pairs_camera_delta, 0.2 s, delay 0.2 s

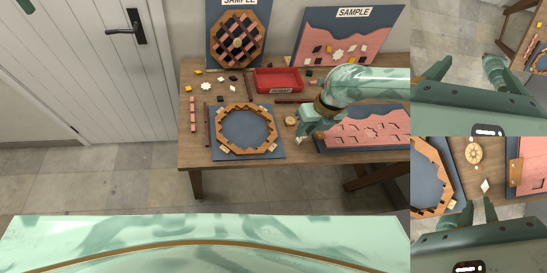R 315 -14 586, 0 50 86, 100 -7 4, 23. L -414 -260 363, 0 50 87, 100 0 0, 110. Base. Head 0 60. Camera 585, 0 -50 -87

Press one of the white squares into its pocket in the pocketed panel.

R: position x=+103 y=+0 z=+0 rotation rx=+0.1 ry=+0.8 rz=+1.0 grip=-23 | L: position x=+0 y=+0 z=+0
